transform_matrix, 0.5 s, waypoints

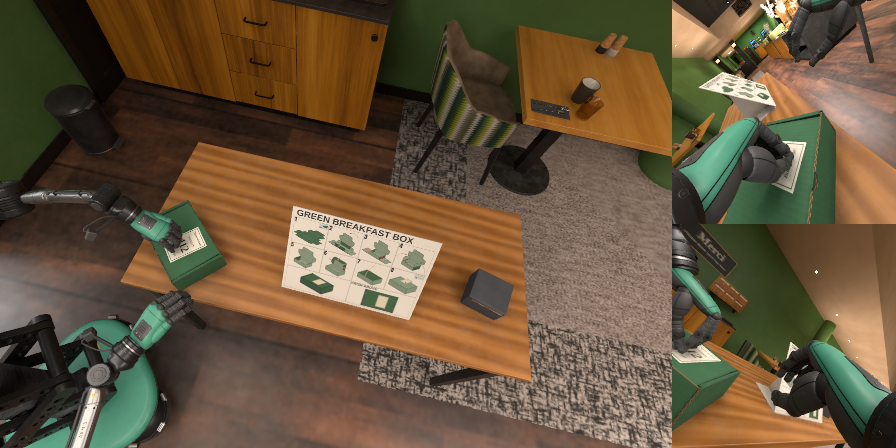R 546 -167 150, 75 22 -62, 59 18 79, 20, tips 16 29 125, 21 64 125, 4 64 126, -13 65 121, -28 67 110. L 580 29 89, 12 -18 -98, -53 82 -21, 0, tips 14 -45 123, 21 -52 126, 4 -49 125, -13 -51 122, -27 -53 109. Base. Camera 664 -568 1065, 35 34 -87, 80 -59 9
right matrix: -0.283 0.593 0.754 0.546 0.959 0.178 0.221 -0.167 -0.003 0.785 -0.619 0.150; gripper: 0.020; thumb: 0.016 0.029 0.125; index: 0.021 0.064 0.125; middle: 0.004 0.064 0.126; ring: -0.013 0.065 0.121; little: -0.028 0.067 0.110
left matrix: -0.839 -0.532 0.116 0.580 -0.545 0.819 -0.180 0.029 0.001 -0.214 -0.977 0.089; gripper: 0.000; thumb: 0.014 -0.045 0.123; index: 0.021 -0.052 0.126; middle: 0.004 -0.049 0.125; ring: -0.013 -0.051 0.122; little: -0.027 -0.053 0.109
base: 0.000 0.000 0.000

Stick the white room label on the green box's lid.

right matrix: -0.284 0.593 0.753 0.546 0.959 0.178 0.221 -0.167 -0.003 0.785 -0.619 0.149; gripper: 0.019; index: 0.021 0.065 0.125; middle: 0.004 0.065 0.125
left matrix: -0.838 -0.533 0.116 0.603 -0.546 0.819 -0.178 0.030 0.000 -0.212 -0.977 0.087; thumb: 0.016 -0.049 0.121; index: 0.021 -0.046 0.124; middle: 0.004 -0.047 0.124; ring: -0.013 -0.051 0.121
